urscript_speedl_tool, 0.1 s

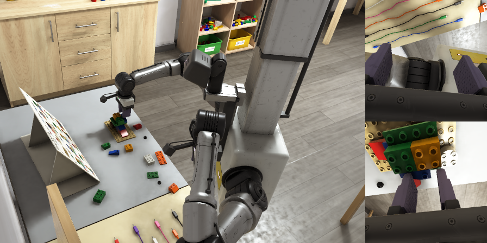R -155 1099 1337, 0 100 0, -53 0 85, 32. L 135 755 685, -1 100 -1, -3 1 100, 94. Base. Camera 1182, 7 64 76, 99 -11 0

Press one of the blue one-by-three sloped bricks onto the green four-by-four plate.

speedl(in_tool([-0.022, -0.014, 0.023, 0.01, 0.00, -0.10]), a=5) # right
rq_move(167) # right
speedl(in_tool([0.000, 0.000, 0.000, 0.00, 0.00, 0.00]), a=5) # left
rq_move(0) # left
set_base([0.000, 0.000, 0.00])
